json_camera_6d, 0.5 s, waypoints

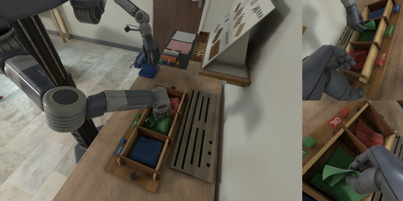R 32 97 758, -7 82 57, 26 -54 80, 0, tips 16 41 123, 21 55 125, 4 55 125, -13 51 122, -28 52 109. L -14 -234 881, 2 74 67, -39 -61 69, 50, tips 15 -14 124, 21 -80 125, 4 -80 125, -12 -80 121, -28 -82 109. Base. Camera 720, 1 -68 -74
{"right": {"position": [0.032, 0.097, 0.758], "rotation": [-0.964, -0.201, 0.176, 0.259, -0.542, 0.800], "gripper": 0.000, "thumb": [0.016, 0.041, 0.123], "index": [0.021, 0.055, 0.125], "middle": [0.004, 0.055, 0.125], "ring": [-0.013, 0.051, 0.122], "little": [-0.028, 0.052, 0.109]}, "left": {"position": [-0.014, -0.234, 0.881], "rotation": [-0.921, 0.273, -0.276, -0.388, -0.612, 0.689], "gripper": 0.050, "thumb": [0.015, -0.014, 0.124], "index": [0.021, -0.080, 0.125], "middle": [0.004, -0.080, 0.125], "ring": [-0.012, -0.080, 0.121], "little": [-0.028, -0.082, 0.109]}, "base": [0.000, 0.000, 0.000]}

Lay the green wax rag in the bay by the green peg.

{"right": {"position": [0.040, 0.095, 0.780], "rotation": [-0.963, -0.204, 0.174, 0.259, -0.539, 0.802], "gripper": 0.000, "thumb": [0.017, 0.057, 0.116], "index": [0.021, 0.046, 0.122], "middle": [0.004, 0.050, 0.123], "ring": [-0.013, 0.051, 0.122], "little": [-0.028, 0.052, 0.109]}, "left": {"position": [-0.014, -0.234, 0.881], "rotation": [-0.921, 0.273, -0.276, -0.388, -0.612, 0.689], "gripper": 0.050, "thumb": [0.015, -0.015, 0.124], "index": [0.021, -0.079, 0.125], "middle": [0.004, -0.079, 0.125], "ring": [-0.013, -0.081, 0.121], "little": [-0.028, -0.083, 0.109]}, "base": [0.000, 0.000, 0.000]}
